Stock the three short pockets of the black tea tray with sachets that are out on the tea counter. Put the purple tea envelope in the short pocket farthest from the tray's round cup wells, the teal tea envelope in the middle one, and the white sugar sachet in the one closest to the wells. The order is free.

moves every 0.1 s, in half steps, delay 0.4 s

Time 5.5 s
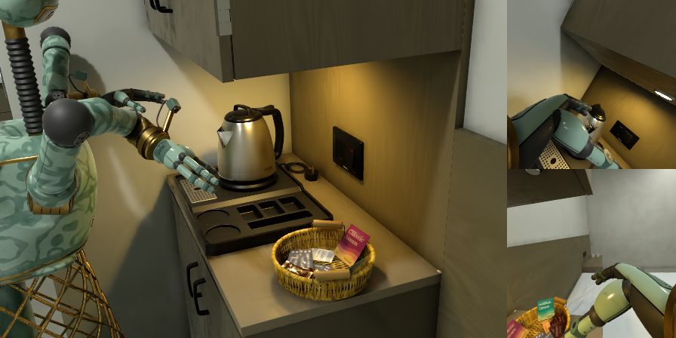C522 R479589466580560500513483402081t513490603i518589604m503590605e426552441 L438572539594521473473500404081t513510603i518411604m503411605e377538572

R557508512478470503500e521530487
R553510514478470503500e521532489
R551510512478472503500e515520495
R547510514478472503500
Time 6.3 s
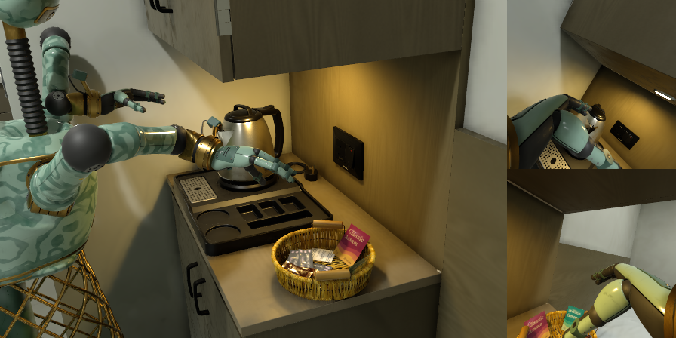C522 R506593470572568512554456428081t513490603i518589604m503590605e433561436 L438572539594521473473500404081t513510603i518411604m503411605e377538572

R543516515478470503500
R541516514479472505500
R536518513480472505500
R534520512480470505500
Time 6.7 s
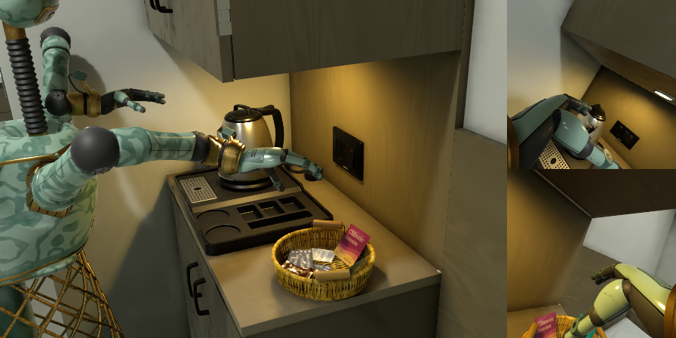C522 R517596473566573516569448450081t513490603i518589604m503590605e435563437 L438572539594521473473500404081t513510603i518411604m503411605e377538572

R533522510478470503500
R534524512478472503500
R534526512480472505500
R533526510480472505500
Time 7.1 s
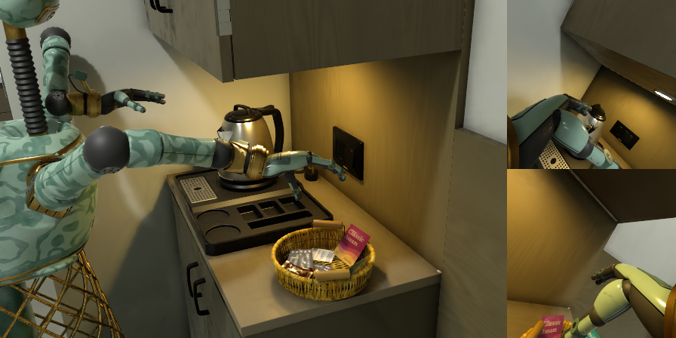C522 R527601476559579517580445475081t513490603i518589604m503590605e439564441 L438572539594521473473500404081t513510603i518411604m503411605e377538572

R532532508478472503500
R534538506480472503500
R530540502482476504500
R522538501486482503500
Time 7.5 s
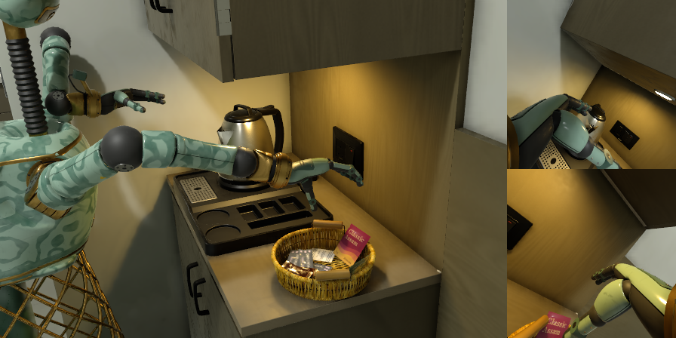C522 R535607478552584517584447503081t513490603i518589604m503590605e444566446 L438572539594521473473500404081t513510603i518411604m503411605e377538572

R513526502490488501500
R507514502494492500500
hold
hold
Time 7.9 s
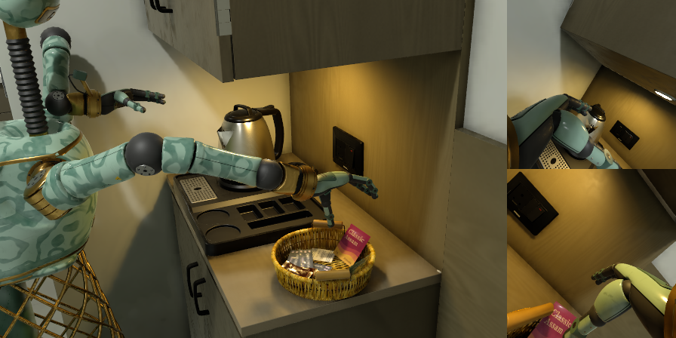C522 R542616479547587513583452527081t513490603i518589604m503590605e451571455 L438572539594521473473500404081t513510603i518411604m503411605e377538572

hold
hold
hold
R494500500
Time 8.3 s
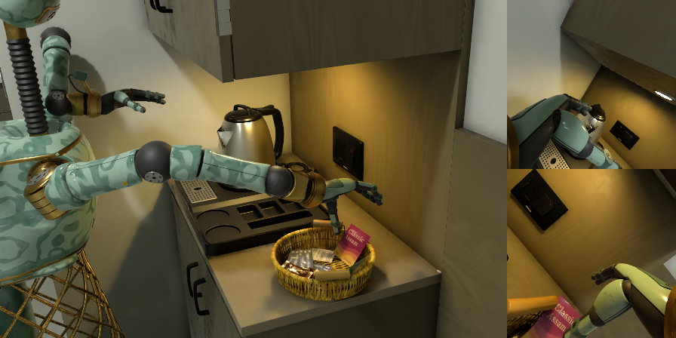C522 R544619479546588512582453533081t513490603i518589604m503590605e453576458 L438572539594521473473500404081t513510603i518411604m503411605e377538572

R492500501
R492498503
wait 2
R496506499t500502501i500498501m500498500
R496516499501500502500t500505501i500495501m500495500
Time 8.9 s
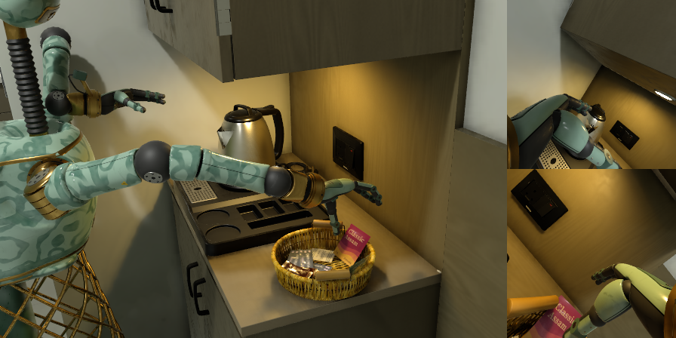C522 R544619479546588512582453533081t513490603i518589604m503590605e453576457 L438572539594521473473500404081t513510603i518411604m503411605e377538572

R496530499503498501500
R496540499t500507500i500495500m500495500
R497540499503500501500t500506500i500495500m500495500
R501536502t500505500i500495500m500495500
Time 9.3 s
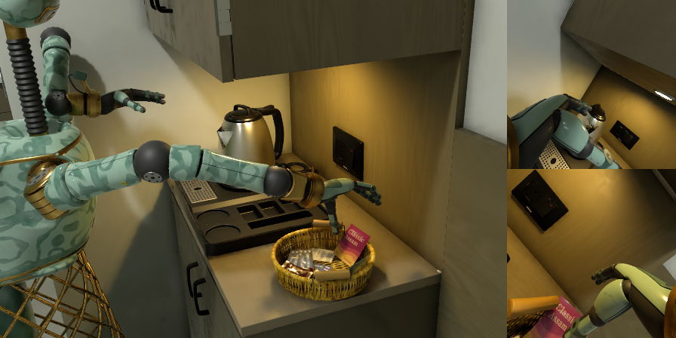C522 R544619479546588512582453533081t513490603i518589604m503589605e453576457 L438572539594521473473500404081t513510603i518411604m503411605e377538572

R504524505t500506500i500495500m500495500
R504512507t500506500i500495500m500495500
R503502508t500506500i500495500m500495500
R500496506t500506500i500495500m500495500
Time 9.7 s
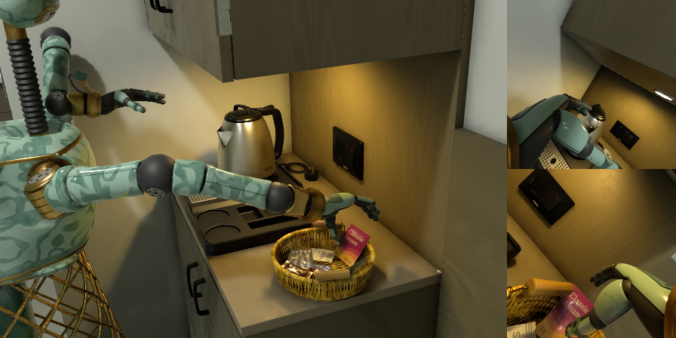C522 R544627478545588514582453533072t513498604i518582605m503583605e454582455 L438572539594521473473500404081t513510603i518411604m503411605e377538572

Rt500505500i500495500m500495500
R496496499502500499500t500505500i500495500m500495500
R493496498t500505500i500495500m500495500
R491494499t500505500i500495500m500495500
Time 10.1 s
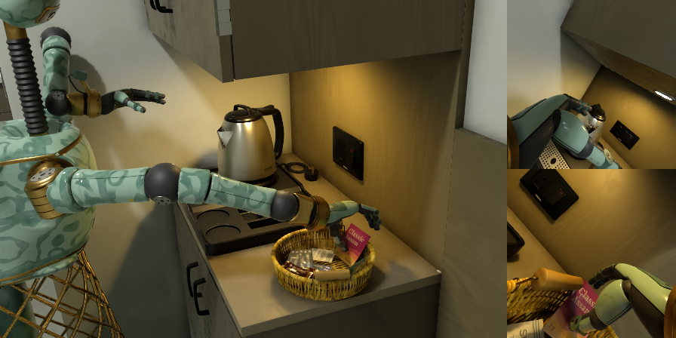C522 R546631480544588515582453533060t513504604i518575605m504577605e456587458 L438572539594521473473500404081t513510603i518411604m503411605e377538572

R491494499t500504500i500495500m500495500
R491496499t500504500i500495500m500495500
R491496499t500504500i500495500m500495500
R491496499i500495500m500495500
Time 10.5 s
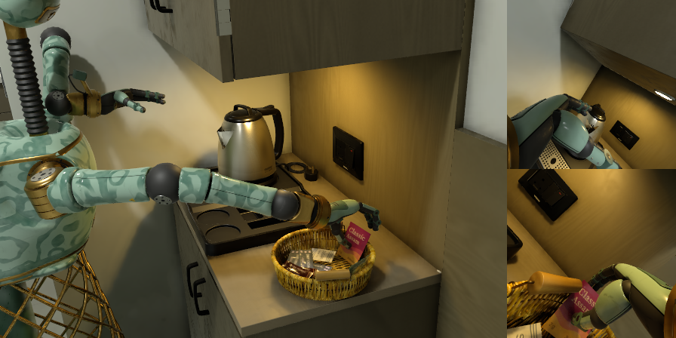C522 R546630480544588515582453532048t513510604i518570605m504571605e456587458 L438572539594521473473500404081t513510603i518411604m503411605e377538572

R491496499t500504500i500495500m500495500
R491496499t500504500i500495500m500495500
R491496499t500504500i500495500m500495500
R491496499t500504500i500495500m500495500
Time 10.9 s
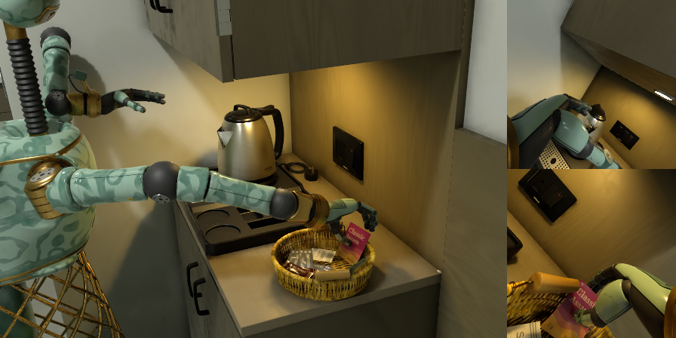C522 R545629479544588515582453532038t513514604i518564605m504565605e455585457 L438572539594521473473500404081t513510603i518411604m503411605e377538572

R491496499t500504500i500495500m500495500
R491496499t500504500i500495500m500495500
R491496499t500504500i500495500m500495500
R491494497t500504500i500495500m500495500
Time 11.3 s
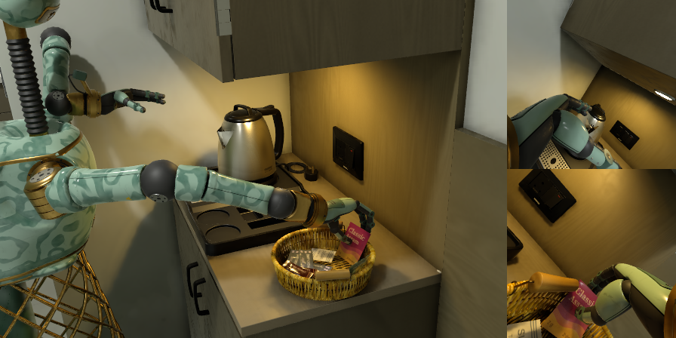C522 R544629479544588515582453532027t513519604i518558605m504559605e455584455 L438572539594521473473500404081t513510603i518411604m503411605e377538572

R491494497t500504500i500495500m500495500
R489494498t500504500i500496500m500495500
R491494497t500505500
R491496499t500505500
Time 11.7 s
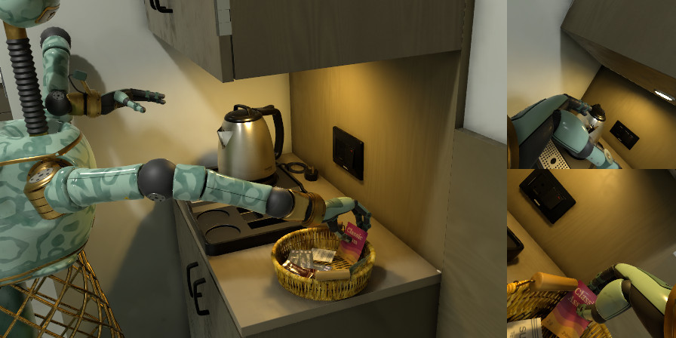C522 R543628478544588515582453532017t513523604i517552605m504554605e454583454 L438572539594521473473500404081t513510603i518411604m503411605e377538572

R492496501
R494496500t500504499i500496499m500498499
R496494499t500507498i500493498m500496499
R494492500t501510496i500491497m500495498
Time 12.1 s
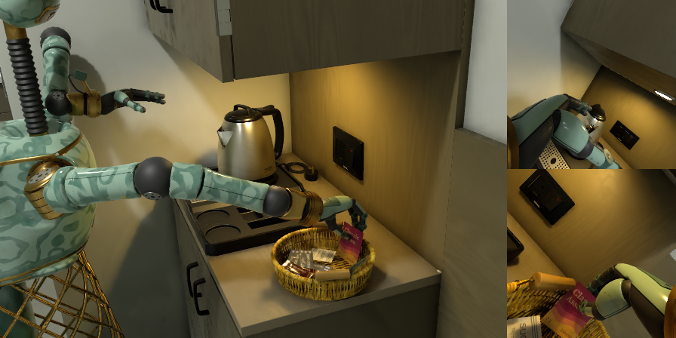C522 R542627477544588515582453532008t513527605i517547606m504548605e453582452 L438572539594521473473500404081t513510603i518411604m503411605e377538572

R489488498
R485482494t501507497
R482472491t500505498i499493497
R478462491m500499500
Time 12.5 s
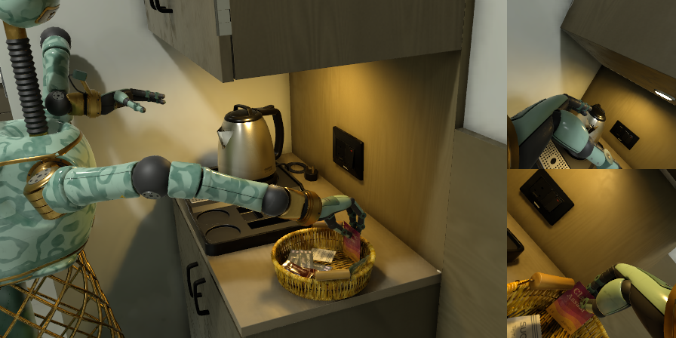C522 R542626477544588515582453532000t513532604i518544605m504546605e453581452 L438572539594521473473500404081t513510603i518411604m503411605e377538572

R478452491t500506498i498492497
R483444493t501507498m500498500
R488446496
R491454499
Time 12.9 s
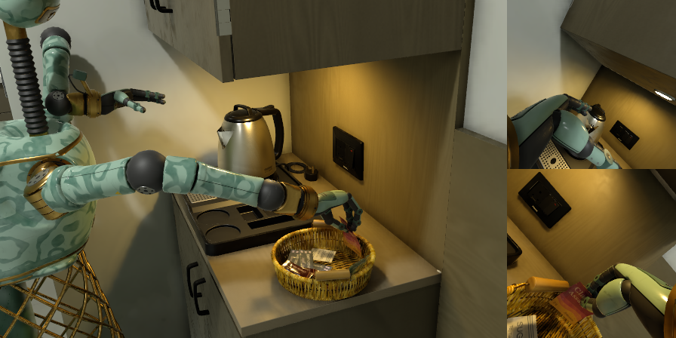C522 R540622476544588515582453532000t513534603i519545606m504543604e451577449 L438572539594521473473500404081t513510603i518411604m503411605e377538572

R496470499t501505498m500499499
R498484501t501503499i500494498
R496492501t501502500
Rt501501500i500495498m500500501
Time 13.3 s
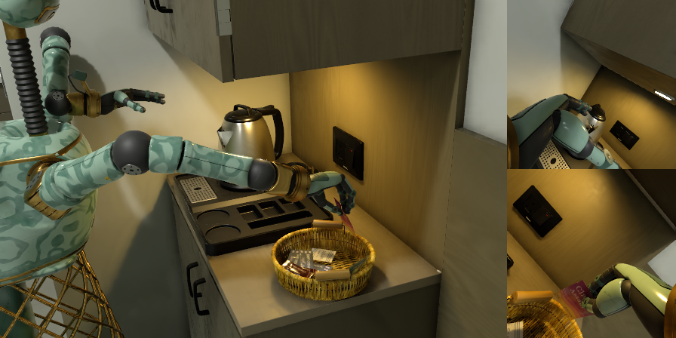C522 R536612474544588515582453532000t512533603i518545606m504543604e447568449 L438572539594521473473500404081t513510603i518411604m503411605e377538572

Rt501502500
Rt501502500i500496499
Rt501501500
hold
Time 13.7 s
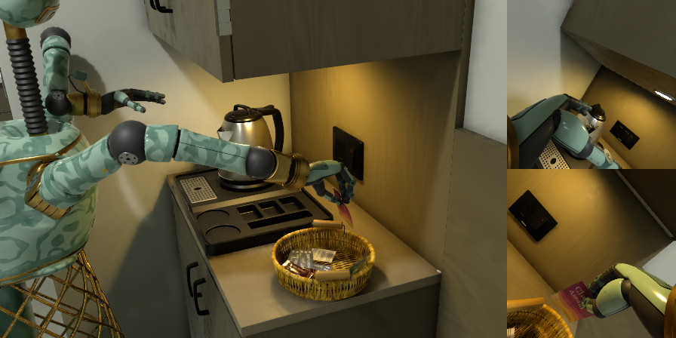C522 R536607474544588515582453532000t512533603i518545606m503543604e446565451 L438572539594521473473500404081t513510603i518411604m503411605e377538572

hold
hold
Ri499498500
Rt502501500
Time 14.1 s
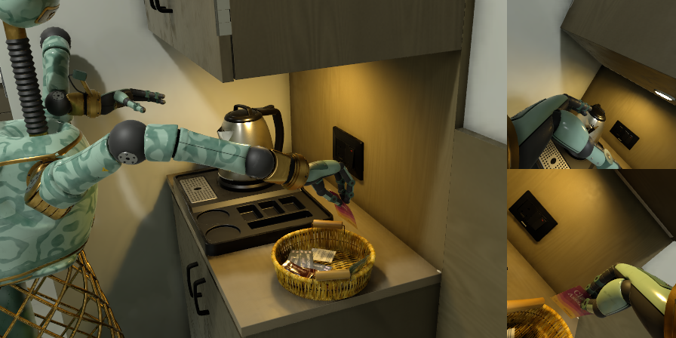C522 R536607474544588515582453532000t511531604i518543605m503543605e446565451 L438572539594521473473500404081t513510603i518411604m503411605e377538572

hold
hold
hold
Rt501502500
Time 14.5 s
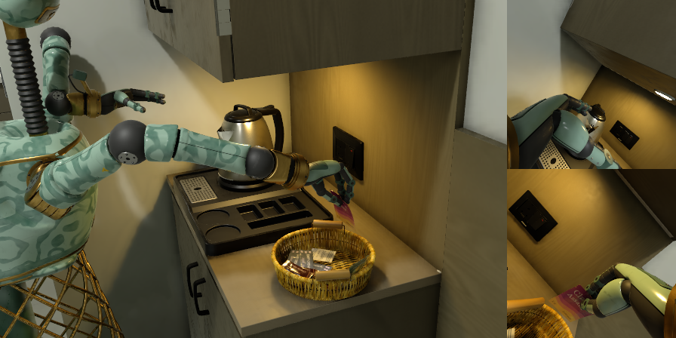C522 R536607474544588515582453532000t511531604i518543606m503543605e446565451 L438572539594521473473500404081t513510603i518411604m503411605e377538572

Rm500499500
hold
hold
hold
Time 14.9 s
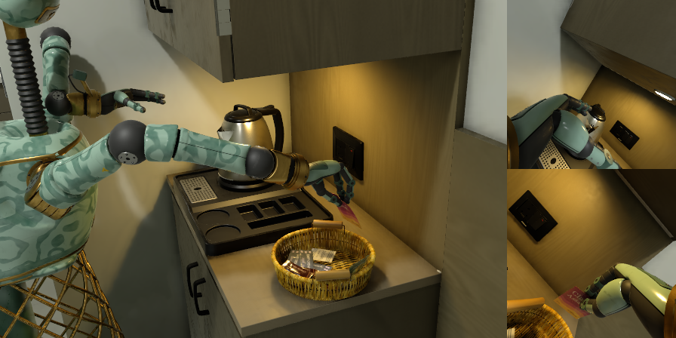C522 R536607474544588515582453532000t512531604i517543606m503543605e446565451 L438572539594521473473500404081t513510603i518411604m503411605e377538572

Rt501502499i500497499
hold
hold
hold
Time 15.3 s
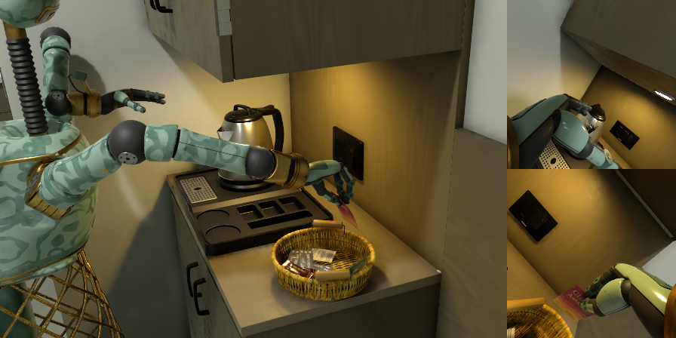C522 R536607474544588515582453532000t512531605i517543606m503543606e446565451 L438572539594521473473500404081t513510603i518411604m503411605e377538572

hold
hold
Rt501502500
hold
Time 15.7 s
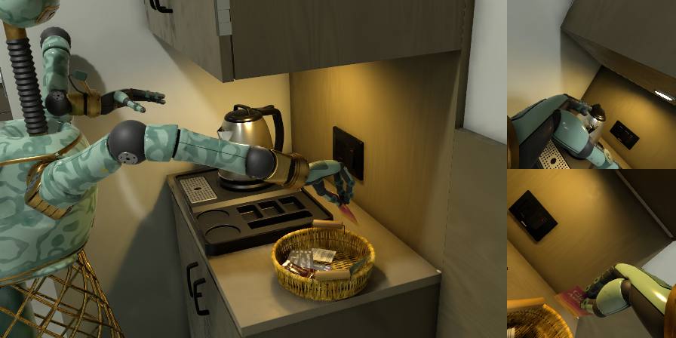C522 R536607474544588515582453532000t511531604i518543606m503543606e446565451 L438572539594521473473500404081t513510603i518411604m503411605e377538572

hold
hold
Re504510494
Re504514488
